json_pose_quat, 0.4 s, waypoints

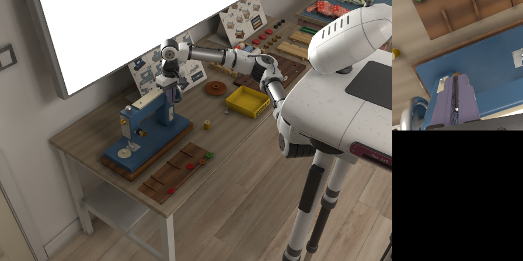R 798 -26 264, -1 3 -100, 14 99 3, 5. Base. Camera -81 960 1266, 45 -59 -66, -79 -61 0
{"arm": {"position": [0.798, -0.026, 0.264], "rotation": [0.005, -0.069, -0.998, -0.013], "gripper": 0.005}, "base": [0.000, 0.000, 0.000]}

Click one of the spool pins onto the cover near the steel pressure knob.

{"arm": {"position": [0.859, 0.038, 0.311], "rotation": [0.006, -0.116, -0.993, -0.003], "gripper": 0.000}}
